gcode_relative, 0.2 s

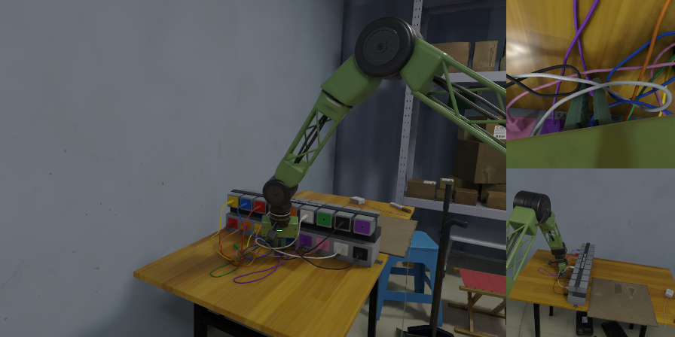R 921 -143 1, 8 -16 -98, 90 44 -1, 10. Base. Camera 457 751 472, 53 -83 -18, -84 -54 1

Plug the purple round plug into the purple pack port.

G91 G1 X-2.1 Y-0.5 Z28.0 A-1.2 B-0.5 C-1.0 S0.0
